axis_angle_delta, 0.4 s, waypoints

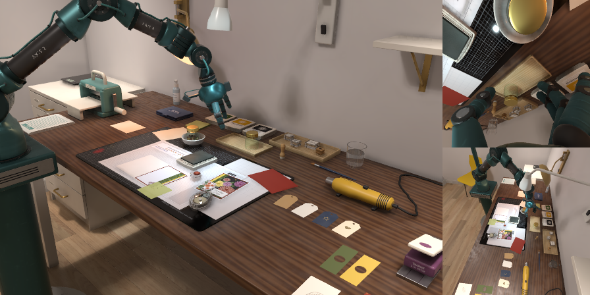R 663 -378 107, 24 -19 -95, 71 71 4, 77, tips 0 -49 144, 35 102 129, 12 47 146, -12 47 147, -35 101 131. Camera -349 -1378 607, 65 65 -39, 70 -71 0

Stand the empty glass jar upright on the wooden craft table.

position: 5.4 -7.6 -0.4; rotation: -0.71 -0.71 -0.06 9.0; gripper: 7.8; thumb: 0.0 0.0 0.0; index: 0.0 0.0 0.1; middle: 0.0 0.0 0.0; ring: 0.0 0.0 0.0; little: 0.0 0.2 -0.2
